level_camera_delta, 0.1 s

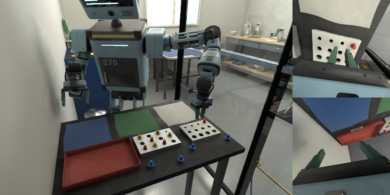R -388 433 807, 11 75 -66, 98 1 17, 110. L 301 548 835, 0 100 0, 94 0 35, 24. Base. Camera 629, -1 45 89, 100 2 0

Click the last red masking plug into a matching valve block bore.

R500500500 L527503513 B500500500
